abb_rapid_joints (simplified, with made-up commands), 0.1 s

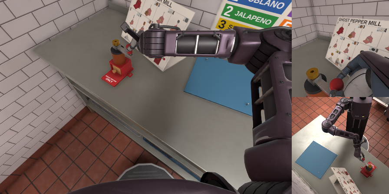R joints 91 30 -95 111 34 -65 134, 568 41 186, 30 63 -71, 92 -39 4, 11, tips 12 23 104, 13 56 105, 6 38 52, -9 36 47, -18 35 43. Torso joints 666. Base. Head -2 57. Camera 121 -4 514, 54 -2 -84, -4 -100 0
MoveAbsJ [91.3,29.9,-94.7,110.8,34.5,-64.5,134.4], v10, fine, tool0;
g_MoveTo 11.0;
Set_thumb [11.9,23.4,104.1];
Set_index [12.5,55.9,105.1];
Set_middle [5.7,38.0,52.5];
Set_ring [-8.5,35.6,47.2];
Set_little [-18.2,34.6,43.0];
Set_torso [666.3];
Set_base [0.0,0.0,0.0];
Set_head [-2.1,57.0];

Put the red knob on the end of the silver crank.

g_MoveTo 0.0;
Set_thumb [12.8,37.3,100.1];
Set_index [14.7,41.8,101.0];
Set_middle [5.7,38.0,52.4];
Set_ring [-8.8,35.1,47.5];
Set_little [-17.9,34.8,42.7];
